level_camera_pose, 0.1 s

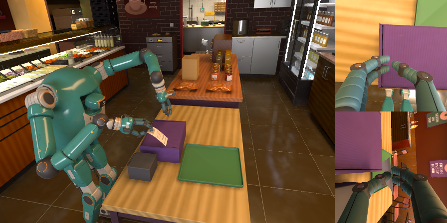R -112 551 959, 90 36 24, 38 -92 -6, 0, tips 0 -9 145, 12 7 147, -12 7 147. L -21 593 1215, 24 97 -4, -20 1 -98, 3, tips 0 10 142, 12 -10 144, -12 -10 144. Base. Camera 751, -2 43 90, 100 4 0
R472638490590536524538408494000t500500500i500500500m500500500 L495648554524597496480501402003t500500500i500500500m500500500 B500500500

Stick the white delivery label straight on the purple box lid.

R476638503590537523539408494000t500501500i500499500m500499500 L495648554524597496480501402018t500508503i500494502m500494502
